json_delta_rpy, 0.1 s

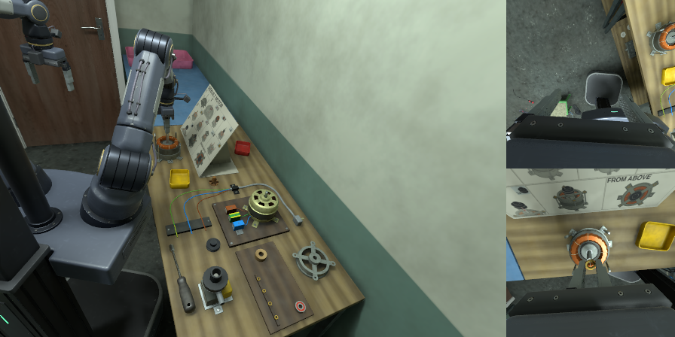R 548 -130 144, -1 -1 -100, -87 -49 1, 19. L 381 203 340, 0 0 -100, 0 -100 0, 110. Base. Camera -441 -504 780, 79 -4 -61, 9 -98 18

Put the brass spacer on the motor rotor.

{"right": {"position": {"x": 0.3, "y": 0.6, "z": -0.7}, "grip": 0.00}}
